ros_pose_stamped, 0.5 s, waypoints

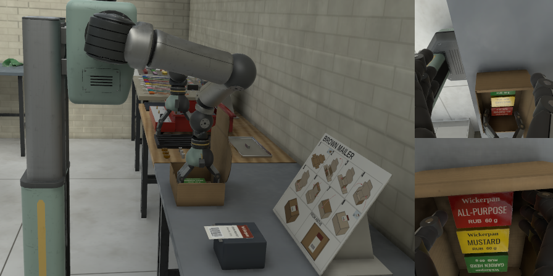R 357 92 840, 0 0 -100, -100 0 0, 96, tips 0 -58 145, 23 55 146, 0 56 146, -23 56 146. L 310 388 961, -1 -10 -100, 99 -16 1, 125, tips 0 73 145, 23 -71 147, 0 -70 147, -23 -70 147. Base. Camera 99 -1480 1415, 17 96 -24, 99 -16 5
right_pose: {position: {x: 0.3568, y: 0.0917, z: 0.8403}, orientation: {x: -0.709, y: 0.706, z: 0.000, w: 0.002}}
right_gripper: {position: 0.0958}
right_thumb: {thumb_x: 0.0000, thumb_y: -0.0580, thumb_z: 0.1448}
right_index: {index_x: 0.0230, index_y: 0.0554, index_z: 0.1464}
right_middle: {middle_x: 0.0000, middle_y: 0.0555, middle_z: 0.1463}
right_ring: {ring_x: -0.0230, ring_y: 0.0556, ring_z: 0.1464}
left_pose: {position: {x: 0.3102, y: 0.3880, z: 0.9606}, orientation: {x: 0.760, y: 0.648, z: -0.034, w: 0.035}}
left_gripper: {position: 0.1251}
left_thumb: {thumb_x: 0.0000, thumb_y: 0.0727, thumb_z: 0.1452}
left_index: {index_x: 0.0230, index_y: -0.0707, index_z: 0.1469}
left_middle: {middle_x: 0.0000, middle_y: -0.0701, middle_z: 0.1468}
left_ring: {ring_x: -0.0230, ring_y: -0.0704, ring_z: 0.1470}
base: {forward: 0.0000, left: 0.0000, turn_left: 0.000}

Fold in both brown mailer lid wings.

right_pose: {position: {x: 0.3557, y: 0.0751, z: 0.9331}, orientation: {x: -0.708, y: 0.706, z: 0.006, w: 0.007}}
right_gripper: {position: 0.0866}
right_thumb: {thumb_x: 0.0000, thumb_y: -0.0520, thumb_z: 0.1448}
right_index: {index_x: 0.0230, index_y: 0.0494, index_z: 0.1464}
right_middle: {middle_x: 0.0000, middle_y: 0.0495, middle_z: 0.1463}
right_ring: {ring_x: -0.0230, ring_y: 0.0496, ring_z: 0.1463}
left_pose: {position: {x: 0.3316, y: 0.3754, z: 0.9891}, orientation: {x: 0.737, y: 0.673, z: -0.042, w: 0.043}}
left_gripper: {position: 0.0905}
left_thumb: {thumb_x: 0.0000, thumb_y: 0.0572, thumb_z: 0.1454}
left_index: {index_x: 0.0230, index_y: -0.0500, index_z: 0.1469}
left_middle: {middle_x: 0.0000, middle_y: -0.0495, middle_z: 0.1468}
left_ring: {ring_x: -0.0230, ring_y: -0.0499, ring_z: 0.1470}
